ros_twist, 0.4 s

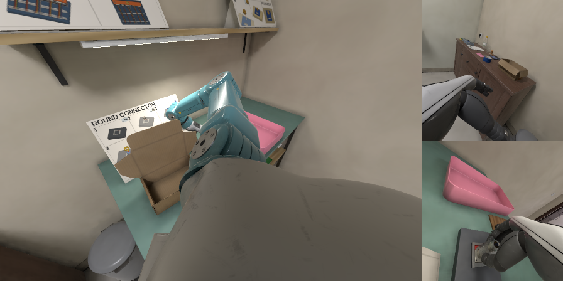R 185 -677 65, -4 -2 -100, -100 -7 4, 24, tips 16 29 123, 24 68 125, 6 67 125. L 415 194 145, 38 -77 -52, -86 -50 11, 96, tips 15 12 123, 21 -106 124, 4 -106 125. Base. Head -86 39. Camera 86 -85 564, 6 -77 -63, -100 -8 0

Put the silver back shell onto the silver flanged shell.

right_twist: {linear: {x: 0.000, y: -0.002, z: -0.004}, angular: {x: 0.00, y: -0.01, z: -0.44}}
right_gripper: {position: 0.009}
right_thumb: {thumb_x: 0.000, thumb_y: 0.000, thumb_z: 0.000}
right_index: {index_x: 0.000, index_y: 0.000, index_z: 0.000}
right_middle: {middle_x: 0.000, middle_y: 0.000, middle_z: 0.000}
left_twist: {linear: {x: 0.000, y: 0.000, z: 0.000}, angular: {x: 0.00, y: 0.00, z: 0.00}}
left_gripper: {position: 0.096}
left_thumb: {thumb_x: 0.000, thumb_y: 0.000, thumb_z: 0.000}
left_index: {index_x: 0.000, index_y: 0.000, index_z: 0.000}
left_middle: {middle_x: 0.000, middle_y: 0.000, middle_z: 0.000}
cmd_vel: {linear: {x: 0.000, y: 0.000}, angular: {z: 0.000}}
head: {pan: 0.00, tilt: 0.00}
